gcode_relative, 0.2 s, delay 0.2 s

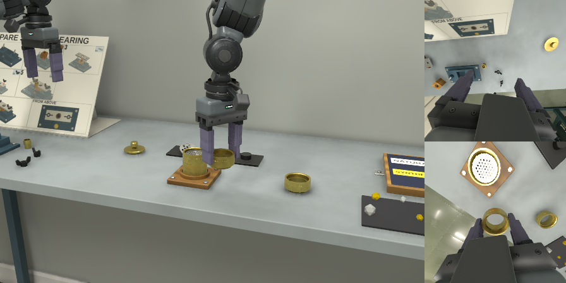R 328 -331 94, 0 0 -100, 92 -39 0, 56. L 324 220 202, 0 0 -100, 0 -100 0, 94. Base. Camera -388 -778 415, 79 52 -33, 55 -84 1

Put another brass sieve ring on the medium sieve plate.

T1 G91 G1 X14.7 Y35.4 Z0.1 A-0.1 B0.0 C2.5 S50.4
